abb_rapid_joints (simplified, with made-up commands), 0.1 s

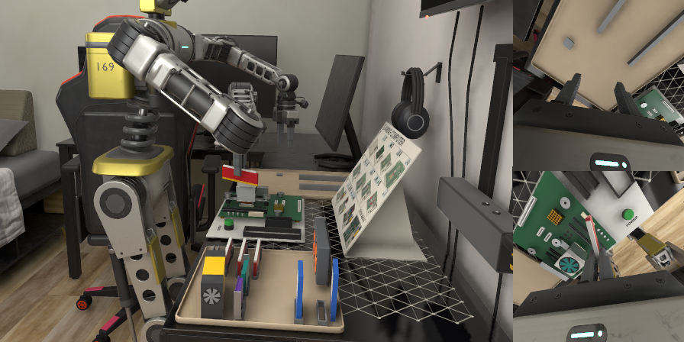R joints 55 18 -85 122 58 -102 131, 264 -14 905, 0 0 -100, -54 -84 0, 5. L joints 90 76 -112 105 -96 69 -122, 382 392 911, 0 0 -100, 47 -88 0, 62. Torso joints 477. Base. Camera 392 -1267 1228, -6 97 -25, 100 7 2
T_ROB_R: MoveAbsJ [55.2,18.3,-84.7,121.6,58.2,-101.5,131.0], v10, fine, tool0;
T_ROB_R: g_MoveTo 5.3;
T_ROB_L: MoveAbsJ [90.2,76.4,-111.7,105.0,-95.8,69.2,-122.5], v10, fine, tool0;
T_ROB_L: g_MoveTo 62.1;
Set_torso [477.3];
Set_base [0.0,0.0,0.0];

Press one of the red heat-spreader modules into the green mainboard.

T_ROB_R: MoveAbsJ [58.2,6.2,-85.5,110.9,60.3,-101.0,120.7], v500, fine, tool0;
T_ROB_R: g_MoveTo 0.0;
T_ROB_L: MoveAbsJ [90.1,76.4,-111.7,104.9,-95.8,69.2,-122.5], v10, fine, tool0;
Set_base [0.1,-0.1,0.0];
